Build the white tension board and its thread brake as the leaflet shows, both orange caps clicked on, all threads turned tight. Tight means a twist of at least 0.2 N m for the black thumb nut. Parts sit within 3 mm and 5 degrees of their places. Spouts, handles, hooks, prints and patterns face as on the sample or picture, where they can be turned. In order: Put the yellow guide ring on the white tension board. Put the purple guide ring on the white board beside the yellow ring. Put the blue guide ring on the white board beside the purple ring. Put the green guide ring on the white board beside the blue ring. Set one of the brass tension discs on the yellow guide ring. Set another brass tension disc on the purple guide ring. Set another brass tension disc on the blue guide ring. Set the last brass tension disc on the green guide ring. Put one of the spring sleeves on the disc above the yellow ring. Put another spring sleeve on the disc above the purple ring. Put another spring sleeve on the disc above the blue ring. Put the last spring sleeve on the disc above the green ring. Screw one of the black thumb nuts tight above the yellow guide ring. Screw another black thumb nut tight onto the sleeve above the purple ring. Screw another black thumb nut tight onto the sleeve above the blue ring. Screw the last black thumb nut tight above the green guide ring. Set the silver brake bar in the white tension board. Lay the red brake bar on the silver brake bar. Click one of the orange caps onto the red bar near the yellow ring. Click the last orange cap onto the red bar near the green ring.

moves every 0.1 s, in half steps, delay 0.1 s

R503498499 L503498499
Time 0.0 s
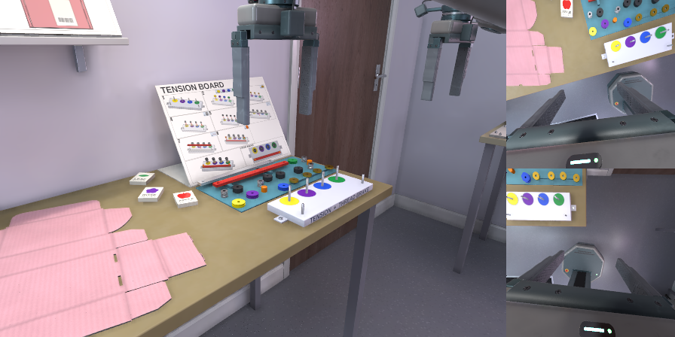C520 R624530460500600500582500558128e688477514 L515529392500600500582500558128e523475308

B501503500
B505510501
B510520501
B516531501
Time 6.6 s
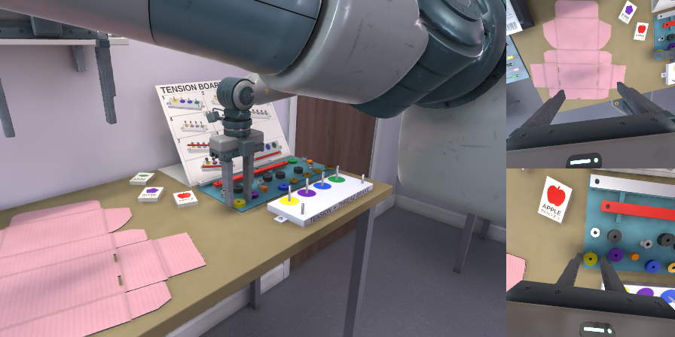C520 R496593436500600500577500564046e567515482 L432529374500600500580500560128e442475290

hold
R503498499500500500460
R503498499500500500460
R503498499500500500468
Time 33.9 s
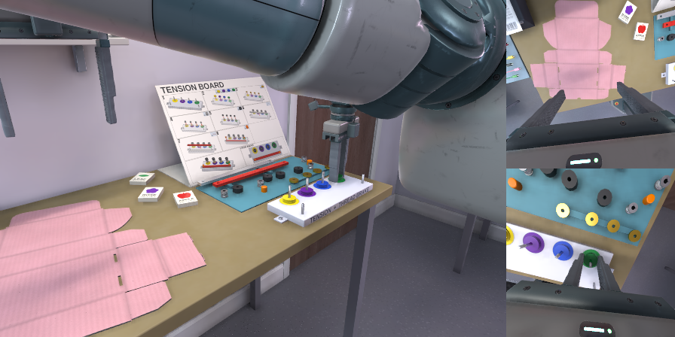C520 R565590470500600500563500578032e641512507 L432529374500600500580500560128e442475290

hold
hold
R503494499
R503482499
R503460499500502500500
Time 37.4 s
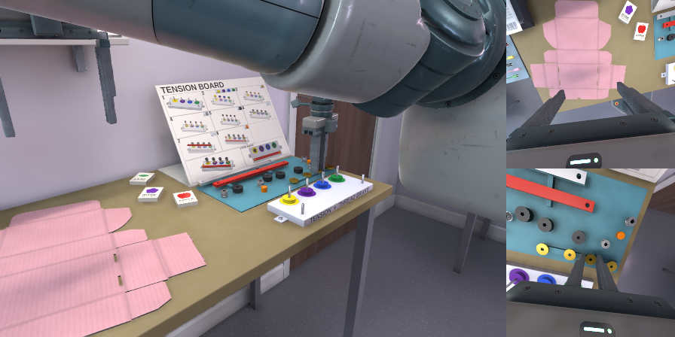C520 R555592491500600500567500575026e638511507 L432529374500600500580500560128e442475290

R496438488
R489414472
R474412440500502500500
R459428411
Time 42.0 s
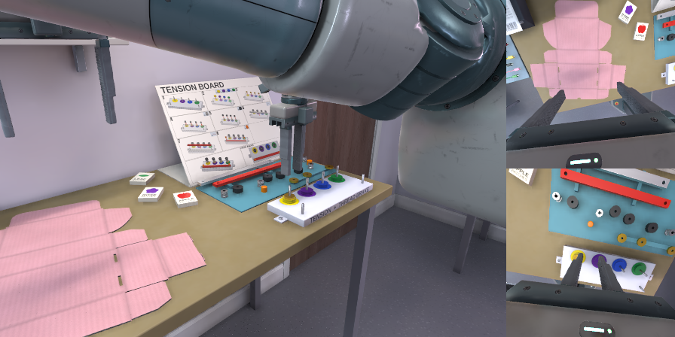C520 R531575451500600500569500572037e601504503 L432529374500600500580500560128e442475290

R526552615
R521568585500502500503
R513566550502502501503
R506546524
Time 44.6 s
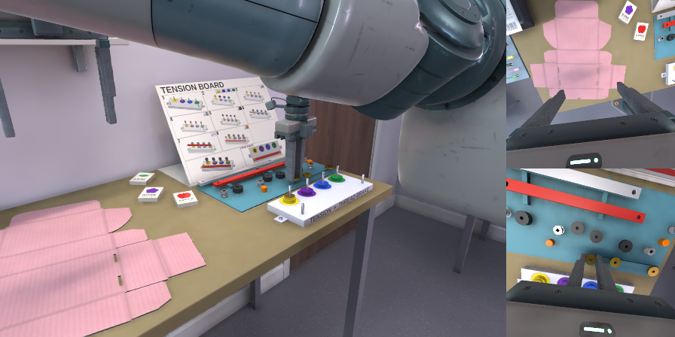C520 R535588471500600500570500571025e612511505 L432529374500600500580500560128e442475290

R515408444e485448501
R523426412e472458495
R528460389e461480491
R529490387498502499500e457498490
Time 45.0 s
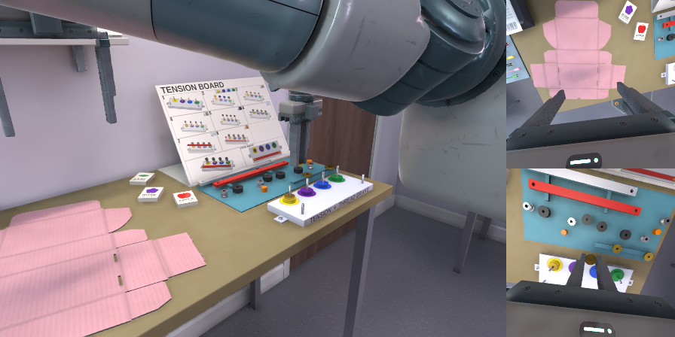C520 R537575459500600501570499571025e609504505 L432529374500600500580500560128e442474290

R525514409
R517522440
R510518469
hold
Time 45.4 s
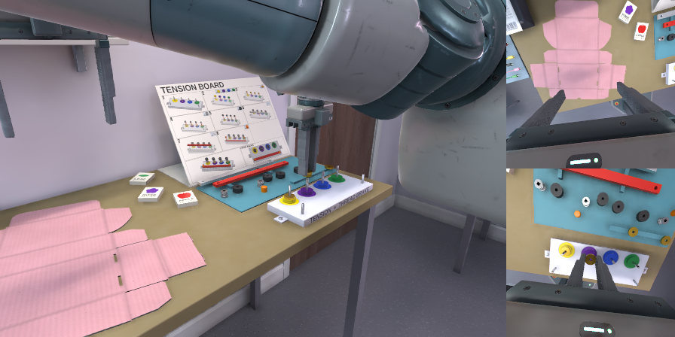C520 R540578447500600500571500571025e603506503 L432529374500600500580500560128e442475290

hold
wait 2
R502504501
R501510498
R503518499
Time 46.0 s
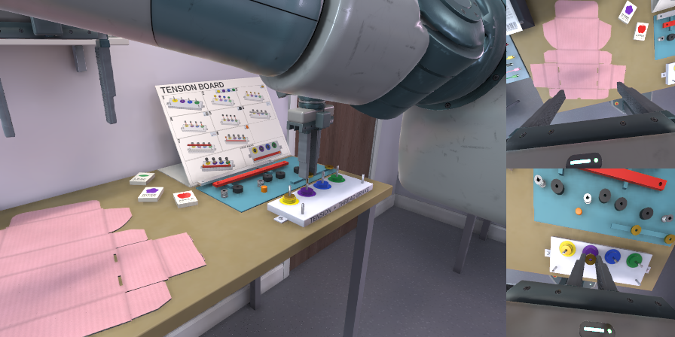C520 R540579446500600500571500571025e603507503 L432529374500600500580500560128e442475290

R503522499
R503524499
R503526499
R503532499
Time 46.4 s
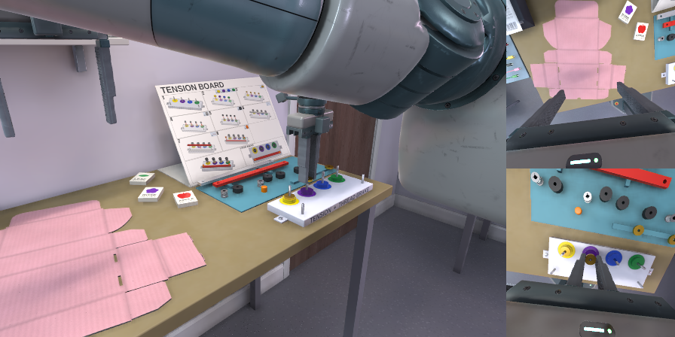C520 R540582446500600500571500571025e603510503 L432529374500600500580500560128e442475290

R503536499
R503528499
hold
hold
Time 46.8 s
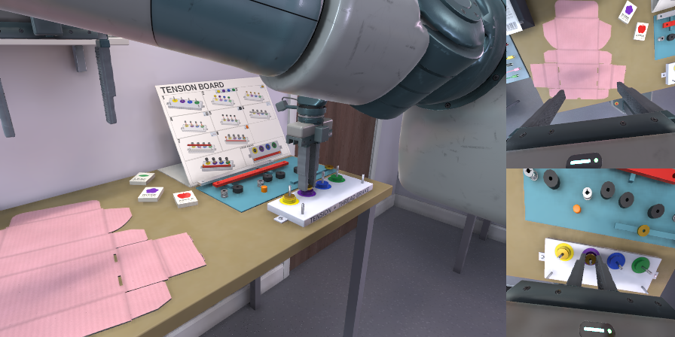C520 R540587446500600500571500571025e603513502 L432529374500600500580500560128e442475290

hold
hold
R502498501500500500513
hold
hold
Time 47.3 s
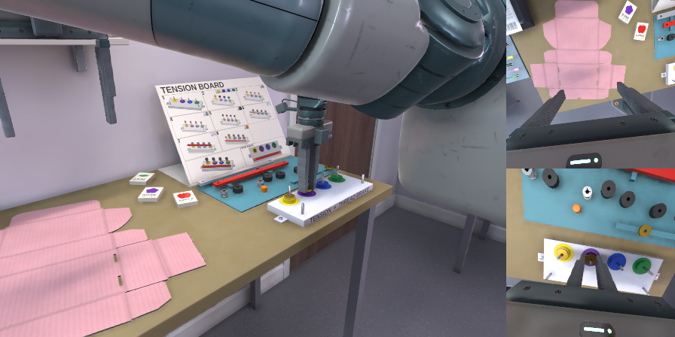C520 R540588446500600500571500571037e603513502 L432529374500600500580500560128e442475290

hold
R503490499
R503476499
R505454510
R506430528
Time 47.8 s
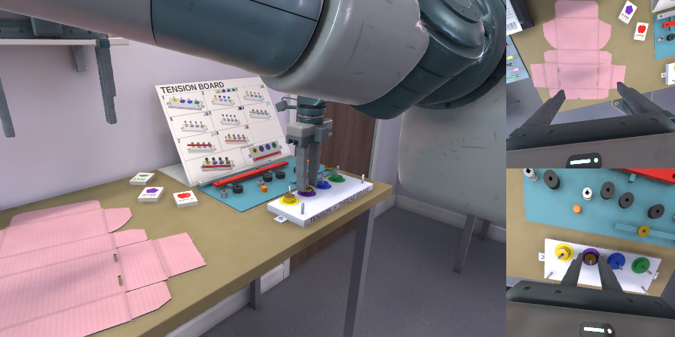C520 R540586446500600500571500571038e603512503 L432529374500600500580500560128e442475290

R513424561
R519440595
R525468623500502500500
R526494637
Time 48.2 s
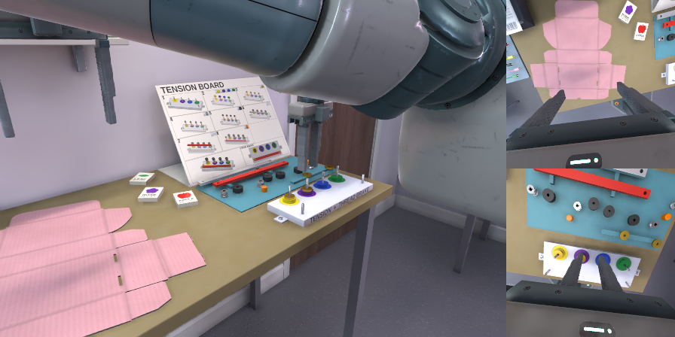C520 R542575457500600500571500571038e610505505 L432529374500600500580500560128e442475290

R525522630
R521552613
R518568582e538528502
R511566549e522528500
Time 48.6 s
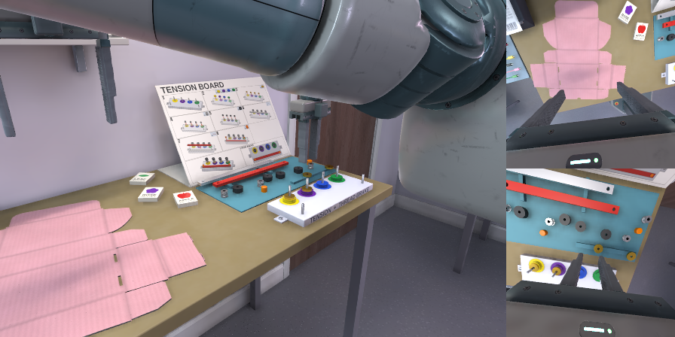C520 R545581479500600499571500570038e625507507 L432529374500600500580500560128e442475290

R507546522
R504526506
hold
hold
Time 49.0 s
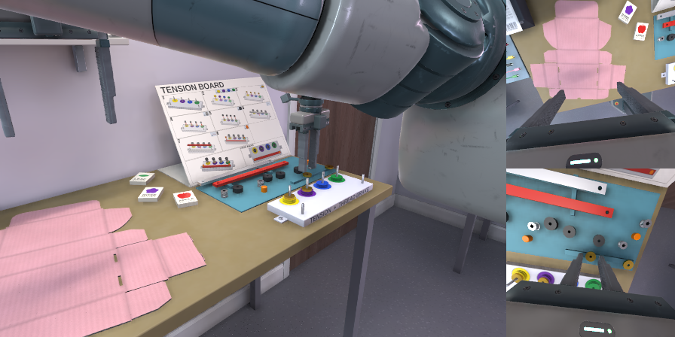C520 R546587482500600500571500570038e627509507 L432529374500600500580500560128e442475290

hold
R502506501
R502516501
R503524499
R503524499
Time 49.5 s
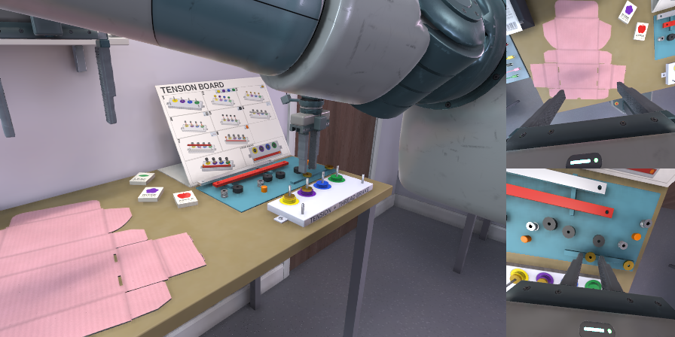C520 R546588482500600500571500570038e627510507 L432529374500600500580500560128e442475290

R503518499
hold
hold
R503498499500500500462
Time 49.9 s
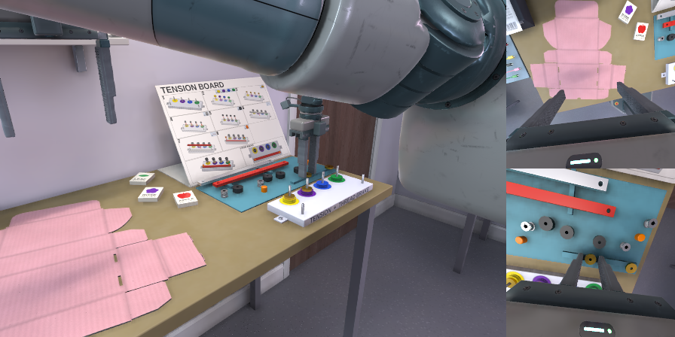C520 R546592482500600500571500570038e626512507 L432529374500600500580500560128e442475290

R503498499
hold
hold
R503496499
R503484499
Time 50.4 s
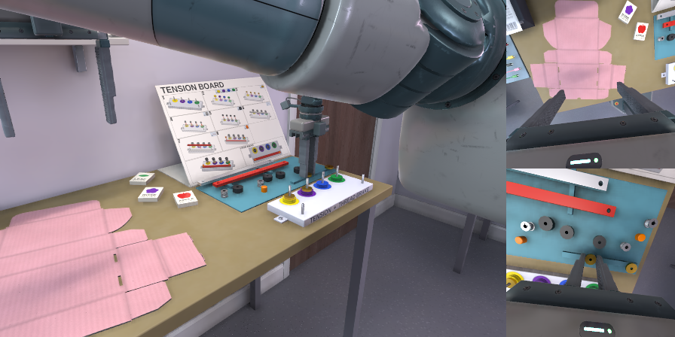C520 R546592482500600500571500570027e626512507 L432529374500600500580500560128e442475290

R503466499
R505436493
R508412479
R517410446500502500500
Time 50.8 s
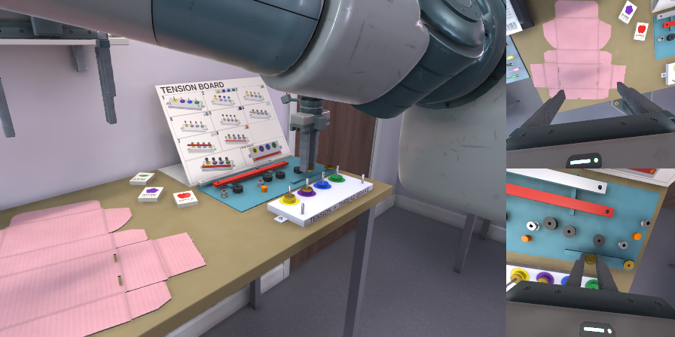C520 R546586481500600500571500570027e627510507 L432529374500600500580500560128e442475290

R527426414
R534460391
R534488389
R528512412e472512495
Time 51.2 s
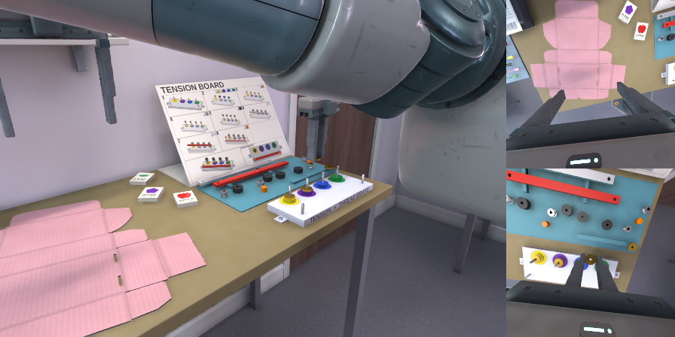C520 R550575468500600501572500570027e626504508 L432529374500600500580500560128e442475290

R519522441e478516496
R512520470e490510498
hold
hold
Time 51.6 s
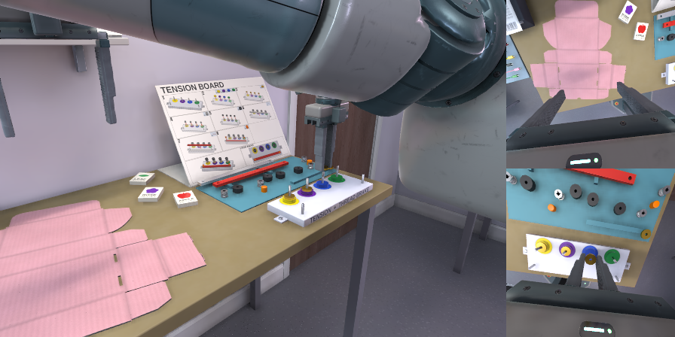C520 R553578458500600500572500570027e622506507 L432529374500600500580500560128e442475290

hold
hold
R501504498
R501510498
R501518498
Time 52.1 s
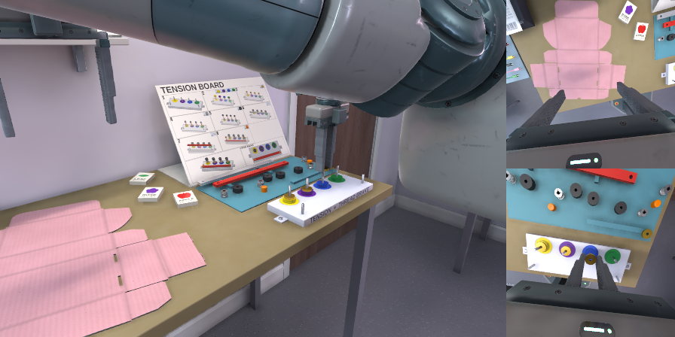C520 R553579458500600500572500570027e622506507 L432529374500600500580500560128e442475290

R503522499
R503524499
R503526499
R503532499
